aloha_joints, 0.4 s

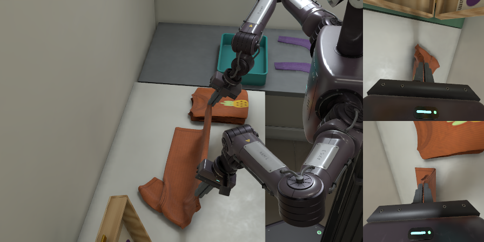R joints 110 56 -124 132 -60 -30 68, 447 -197 167, 49 1 -87, -87 -1 -49, 3. L joints 110 70 -123 135 -60 -31 59, 433 245 168, 49 1 -87, 87 2 49, 3. Torso joints 768. Base. Camera 328 1131 1245, 13 -74 -66, -99 -17 -1
[1.921, 1.218, -2.152, 2.354, -1.052, -0.541, 1.028, 0.03, 1.924, 0.979, -2.157, 2.307, -1.041, -0.528, 1.194, 0.03, 0.768, 0.000, 0.000, 0.000]

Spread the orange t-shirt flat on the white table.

[1.754, 1.321, -2.153, 2.426, -0.915, -0.743, 0.896, 0.00, 1.785, 1.024, -2.168, 2.380, -0.984, -0.742, 1.162, 0.00, 0.768, 0.000, 0.000, 0.000]
